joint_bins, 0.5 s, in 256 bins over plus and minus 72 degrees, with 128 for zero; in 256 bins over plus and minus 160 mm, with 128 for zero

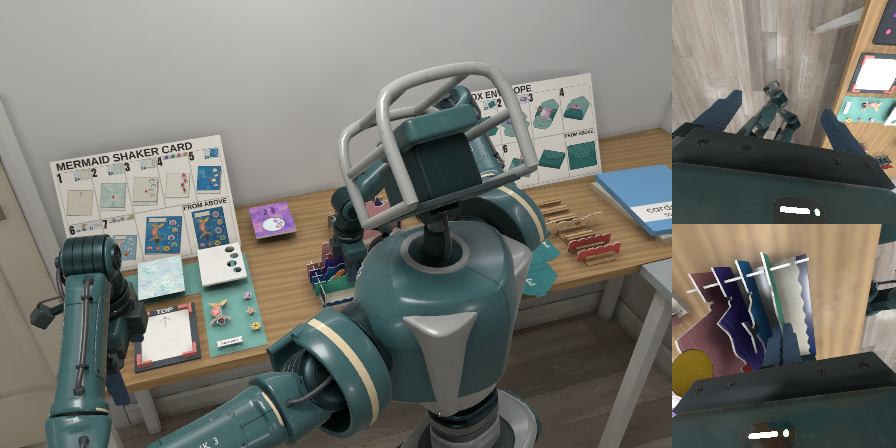R joints -67 140 44 117 93 -56 8, 390 -196 48, 0 -1 -100, -87 49 0, 2. L joints 129 84 -97 119 110 -115 88, 310 379 300, 1 0 -100, 75 -66 1, 110. Torso joints 406. Base. Camera -359 585 1005, 57 -56 -60, -72 -69 -4

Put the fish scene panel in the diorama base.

128 128 128 128 128 128 128 38 128 128 128 128 128 128 128 255 128 128 128 128
